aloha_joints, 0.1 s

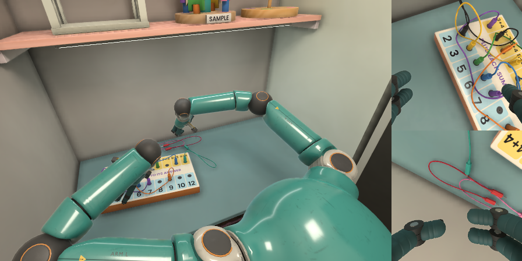R joints 144 34 -97 68 79 -84 -41, 704 -38 177, 56 -27 -78, -13 90 -41, 22, tips 0 -20 129, 12 19 130, -12 19 130. L joints 119 96 -61 134 80 -97 -159, 493 307 175, 51 24 -83, 67 -72 21, 107, tips 0 63 146, 12 -62 147, -12 -61 147. Torso joints 300. Base. Camera -77 373 716, 72 -44 -54, -55 -84 -4
[2.079, 1.677, -1.058, 2.331, 1.398, -1.690, -2.778, 0.85, 0.000, 0.063, 0.146, 0.012, -0.062, 0.147, -0.012, -0.061, 0.147, 2.522, 0.597, -1.695, 1.185, 1.374, -1.467, -0.710, 0.18, 0.000, -0.020, 0.129, 0.012, 0.019, 0.130, -0.012, 0.019, 0.130, 0.300, 0.000, 0.000, 0.000]

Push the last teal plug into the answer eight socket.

[2.079, 1.676, -1.058, 2.331, 1.398, -1.691, -2.777, 0.85, 0.000, 0.062, 0.145, 0.012, -0.062, 0.147, -0.012, -0.062, 0.147, 2.442, 0.664, -1.657, 1.199, 1.328, -1.360, -0.457, 0.18, 0.000, -0.020, 0.129, 0.012, 0.019, 0.130, -0.012, 0.019, 0.130, 0.300, 0.000, 0.000, 0.000]
